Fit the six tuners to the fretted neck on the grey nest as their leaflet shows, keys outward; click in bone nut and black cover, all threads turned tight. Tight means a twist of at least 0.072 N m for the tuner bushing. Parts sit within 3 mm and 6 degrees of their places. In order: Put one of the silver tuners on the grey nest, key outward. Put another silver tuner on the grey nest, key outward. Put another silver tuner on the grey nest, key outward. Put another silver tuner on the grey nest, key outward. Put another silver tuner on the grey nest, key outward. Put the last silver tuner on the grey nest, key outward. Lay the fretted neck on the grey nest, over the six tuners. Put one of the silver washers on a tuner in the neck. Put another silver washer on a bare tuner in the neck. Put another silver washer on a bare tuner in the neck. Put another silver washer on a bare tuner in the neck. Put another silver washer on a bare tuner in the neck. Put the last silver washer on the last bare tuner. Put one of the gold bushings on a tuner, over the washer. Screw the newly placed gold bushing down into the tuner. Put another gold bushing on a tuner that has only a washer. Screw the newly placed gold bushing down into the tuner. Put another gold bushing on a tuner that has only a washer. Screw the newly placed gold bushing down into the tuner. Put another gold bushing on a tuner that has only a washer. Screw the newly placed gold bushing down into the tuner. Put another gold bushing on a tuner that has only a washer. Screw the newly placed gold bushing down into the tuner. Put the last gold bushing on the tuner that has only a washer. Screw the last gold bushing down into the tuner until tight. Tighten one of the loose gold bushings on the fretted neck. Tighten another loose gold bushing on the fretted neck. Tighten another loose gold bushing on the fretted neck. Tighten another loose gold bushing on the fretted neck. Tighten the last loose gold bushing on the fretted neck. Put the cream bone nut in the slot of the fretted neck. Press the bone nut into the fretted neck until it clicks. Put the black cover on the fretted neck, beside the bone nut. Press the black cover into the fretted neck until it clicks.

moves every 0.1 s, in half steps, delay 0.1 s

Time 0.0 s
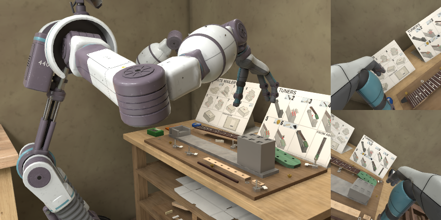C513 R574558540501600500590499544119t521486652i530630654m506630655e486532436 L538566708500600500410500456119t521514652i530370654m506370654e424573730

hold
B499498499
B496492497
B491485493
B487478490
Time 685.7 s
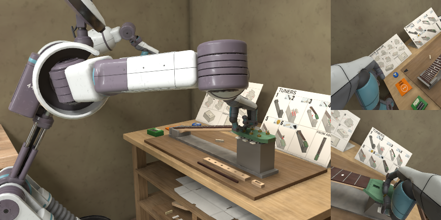C513 R574597573506600504594493534000t523544633i536568635m509554584e533519448 L478552721500600500407500464042t522484647i521399648m509445593e343529716

R498502504498538500500
R500502502498538500500t506516491m500501497e522494548
R500500502498540500500
R500500502498540500500t508516492i494487491m500501498
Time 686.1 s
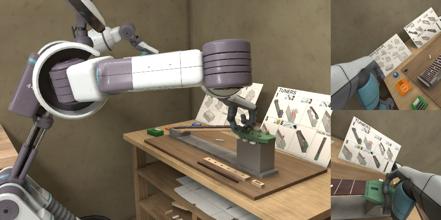C513 R574597573507600501599493507000t520545633i536567635m509555580e537520456 L478552721500600500407500464042t522484647i521399648m509445593e343529716

R500500502498540500500e521498554
R498500502498540500500 Le498494498
R498502502498528500500
R498502502498514500500t504513493i498487492
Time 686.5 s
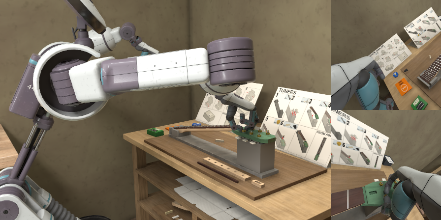C513 R573597573507600499597493479000t524545634i531570637m509555579e541519466 L478552721500600500407500464042t522484647i521399648m509445593e343530716

Rt502505497i499495497
R500500500498502500500t500499500i501499500
R498500498500502500500i503499500
R500500500500504500500t500499500i501500500
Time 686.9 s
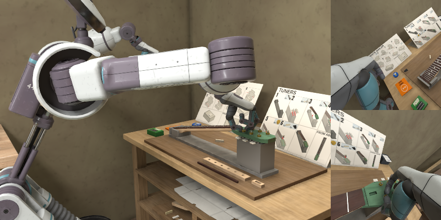C513 R573597573507600499596493475000t524544634i530571637m509555579e542519469 L478553721500600500407500464042t522484647i521399648m509445593e343529716

Rt500498500i501501499
R500500500500504500500t500497500i501504499m500500501
Rt500495500i499507500m500499504
R500500500t500497500i498505500m500499508
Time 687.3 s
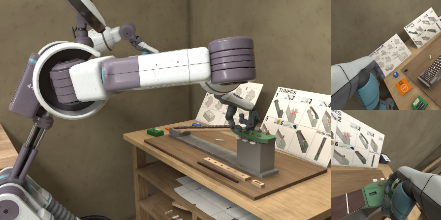C513 R573597573507600499596493472003t524541634i532574636m509555579e542519469 L478553721500600500407500464042t522484647i521399648m509445593e342529716

Ri497502500m500499509
Rm500500508
R500500500500496500500i498500500m500500506
R500500500500464500500i498500499
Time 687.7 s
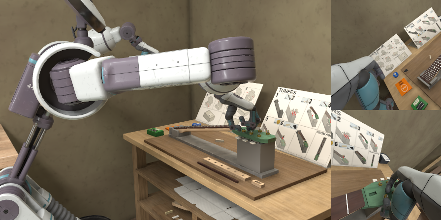C513 R573597573507600499596493472006t524539634i528577636m509554590e542519469 L478552721500600500407500464042t522484647i521399648m509445593e342529716

R502500498500430500500e469500419
R505500494500410500500
R503498494502406502500e451508397
R504496496504412500500
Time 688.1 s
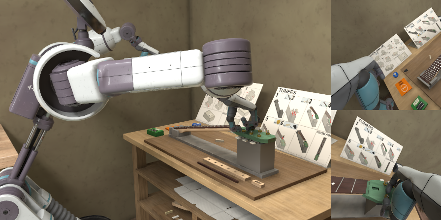C513 R574597573507600500597493523006t524539634i527577635m509554592e537519457 L478552721500600500407500464042t522484647i521399648m509445593e343530716

R504500498504418500500e462490432
R504506500504438502500
R504496502506468501500e486488481 Le500502500
R502500500504492502500t500504500i500497501
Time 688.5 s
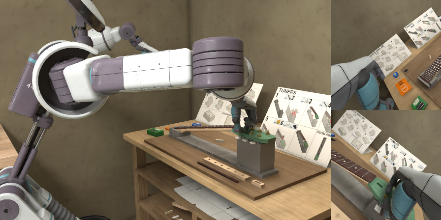C513 R574597573506600504574493567006t524539634i527577635m509554592e530518444 L478552721500600500407500464042t522484647i521399648m509445593e342528716

Rt500505500i500496501
R500500498502504500500t500505500i500495500
R500502498500504500500t501504500i501494500
R500500500500504500500t501498500i501494500
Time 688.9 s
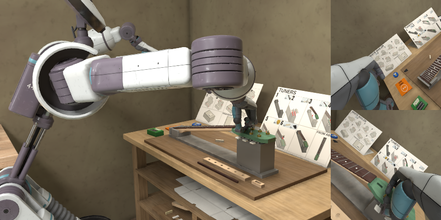C513 R574597573505600506574492567000t524544634i527572636m509554592e529517443 L478552721500600500407500464042t522484647i521399648m509445593e342529716

Rt500499499i500499499
R500502502500504500500t501506496i501495496m500500499
Rt501512494i502490493m500500496
R498500500500510500500t502516492i503486491
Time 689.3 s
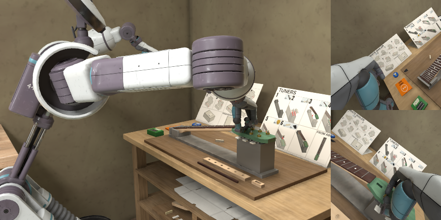C513 R575597573505600505575493565000t524543633i527571636m509554592e529517443 L478553721500600500407500464042t522484647i521399648m509445593e342529716

R498500500500524500500m500500496
R498500500500534500500i503485491m500500496
R498500500500538500500t503516492m500500496
R498500500498538500500m500500496e519496532
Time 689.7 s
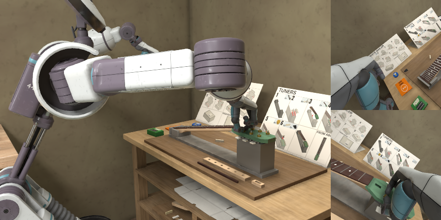C513 R574597573506600505586493550000t524543633i527571636m509554586e530518445 L478552721500600500407500464042t522484647i521399648m509445593e342529716

R498500500498538500500
R498500500498538498500m500500496
R498500500498538498500e520494540
R498500502498540500500
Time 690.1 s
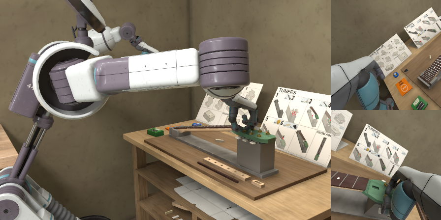C513 R574597573507600503597493525000t524544633i527571636m509554581e534518451 L478552721500600500407500464042t522484647i521399648m509445593e342529716

R498500502498540500500m500501498
R498500502498538500500e520494544
R498500502500538500500
R498500502498538500500
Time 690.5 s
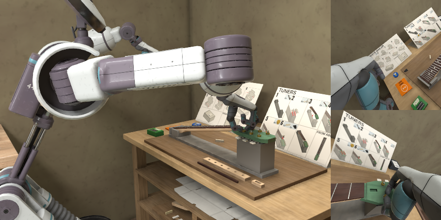C513 R574597573507600501600493497000t523544633i527571636m509555579e538518460 L478552721500600500407500464042t522484647i521399648m509445593e343529716

R498500502498538500500e518494548
R498500502498530500500 Le498502500
R498500502498518500500
R498500502498508500500t502508496i501492496
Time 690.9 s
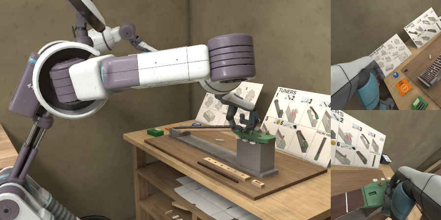C513 R574597573507600499596493474000t523544633i527571636m509555579e541517468 L478553721500600500407500464042t522484647i521399648m509445593e342528716

R500500502500504500500t501500500i500499500
R500500500500504500500t500499500i500501500
Rt501499500
R500500502498504500500t500498500i500502500
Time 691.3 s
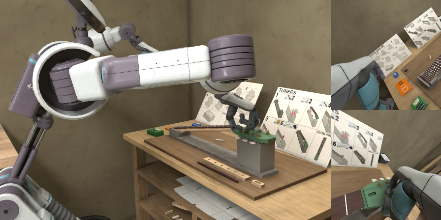C513 R574597573507600499595493470000t523543633i527571636m509555579e542518470 L478552721500600500407500464042t522484647i521399648m509445593e342529716

R500500502500504500500t501496500i500505500m500499505
Rm500500507
Rt501498500i499503499m500501509
Rm500500508
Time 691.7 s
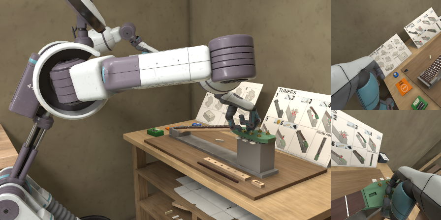C513 R573597573507600499595493469006t524539633i527576636m509555585e542518471 L478553721500600500407500464042t522484647i521399648m509445593e342529716

Rm500499506
hold
R500500500500482500500m500500502
R502500498500448500500e479490442
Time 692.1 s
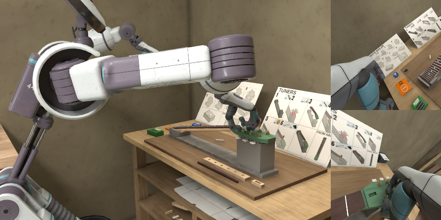C513 R573597573507600499595493470006t524539633i526577635m509554592e542518471 L478553721500600500407500464042t522484647i521399648m509445593e342529716

R502498496500424500500
R503498494502414500500
R502500496502412502500e457510404
R502500498504412502500
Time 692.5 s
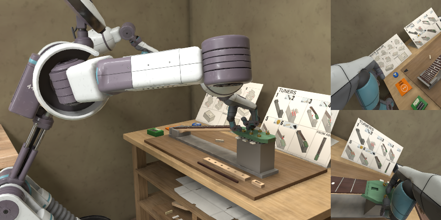C513 R574597573507600501597493524006t524539633i526577635m509554593e536518456 L478552721500600500407500464042t522484647i521399648m509445593e343529716

R504498502504418500500e462500434 Le500498500
R504502500504428500500e472486459
R502500500504436502500
R504498500504458502500e489484487
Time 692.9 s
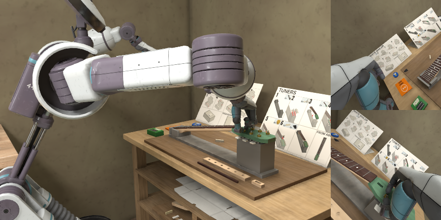C513 R574597573505600504569493572006t524539633i526577635m509554593e529516444 L478552721500600500407500464042t522484647i521399648m509445593e342528716

R504500500504482500500t500501500
Rt500504500i500496500
R500500500502502502500t500505500i501495500
Rt500504500i501495500
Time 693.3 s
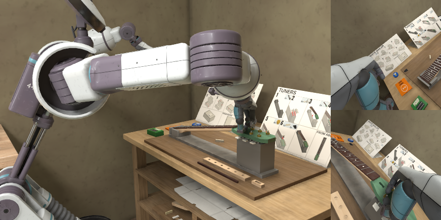C513 R575597573504600506558492581003t524541633i527574635m509554593e528515442 L478553721500600500407500464042t522484647i521399648m509445593e342528716

R500500500500504500500t500503500i501495500
Rt500498500i500495500
R500500500500504500500t500500499i500499499
Rt501507496i501494496m500500498
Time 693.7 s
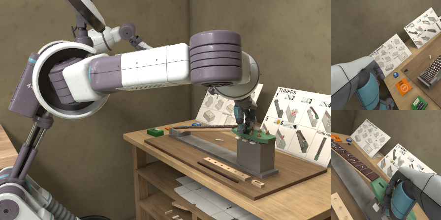C513 R575597574504600507560492579000t524543634i527570636m509554593e528515442 L478552721500600500407500464042t522484647i521399648m509445593e342528716

R498502498500504500500t502513494i503489493m500499496
R498500498500514500500t502516492i503486491
R498500500500528500500m500500496
R498500500500536500500t502516492i502484491m500500496
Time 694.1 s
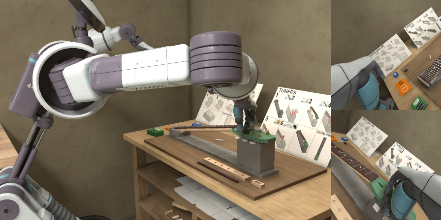C513 R575597573504600506566492574000t524544633i528571636m509553589e528515442 L478552721500600500407500464042t522484647i521399648m509445593e342528716

R498500500500538500500m500500496e510502517
R498500500498538500500m500500496
R498500498498538500500m500500496
R498502498500538498500
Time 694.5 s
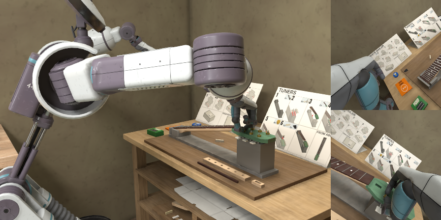C513 R574597573505600505584493553000t522544634i527571636m509554584e530516445 L478552721500600500407500464042t522484647i521399648m509445593e342528716

R498502498500538498500m500501497e515494530
R498502498498538500500
R498502500498538500500
R498502500498540500500m500501498
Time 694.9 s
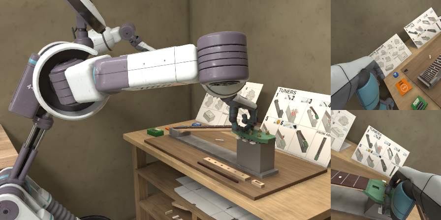C513 R574597573507600503596493528000t521544634i527571636m509555580e533516451 L478552721500600500407500464042t522484647i521399648m509445593e343529716

R498502500498540500500
R498502502498538500500e522494550
R498502502498538500500
R500502502498528500500
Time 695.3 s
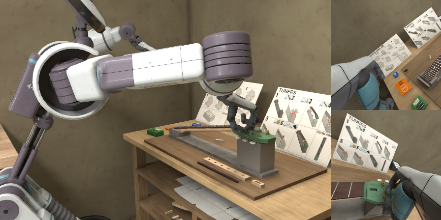C513 R574597573507600501600493500000t520544634i527571636m509556578e537516459 L478552721500600500407500464042t522484647i521399648m509445593e343529716

R500502502498514502500t507515492i502486491
Rt503507497i501494497
R500500502498502500500t500499500i500501500
R500500504500504500500
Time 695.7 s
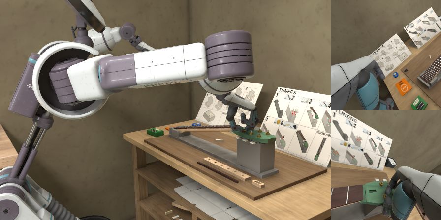C513 R574597572507600500599493490000t520544634i527570636m509556578e539515463 L478552721500600500407500464042t522484647i521399648m509445593e342529716

R500500504500504500500i500502500
Rt500498500i500502500
R500500498498502500500t502496500i499505500m500499506
R500500498t503496500i499505500m500499507
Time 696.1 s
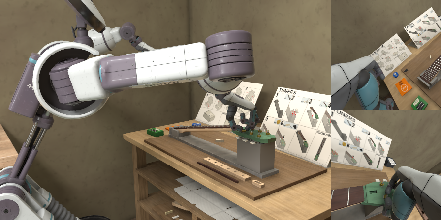C513 R574597573507600500599493488001t520542633i527572636m509555579e540515465 L478553721500600500407500464042t522484647i521399648m509445593e342529716

R500500500500502500500t503498500m500501509
Rt502500500m500500508
Ri500500499m500500506
R498500500500498500500t501500500m500499504
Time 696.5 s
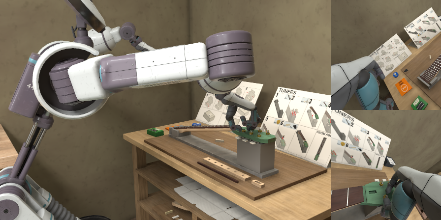C513 R574597573507600500599493487006t523540633i526577636m509555590e540515465 L478552721500600500407500464042t522484647i521399648m509445593e342529716

R500502500500476500500e488492473
R502502500500444500500
R502500498502426500500
R502498496502420500500e459508416
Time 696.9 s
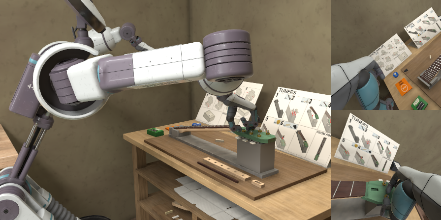C513 R574597573507600500599493513005t524540633i526577635m509554593e538515460 L478553721500600499407500464042t522484647i521399648m509445593e342529716

R504498498502420500500
R504498500504422502500e465498441 Le500500500
R504502500504442502500
hold
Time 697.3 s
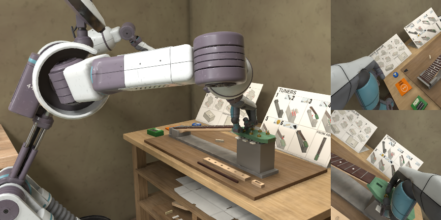C513 R574597573505600504577494564005t524540633i526576635m509554593e530516446 L478553721500600500407500464042t522484647i521399648m509445593e342529716

Rt500504500i500497500
Rt500505500i500495501
R500500500502502500500
R500500500502504500500t500504500i500495500
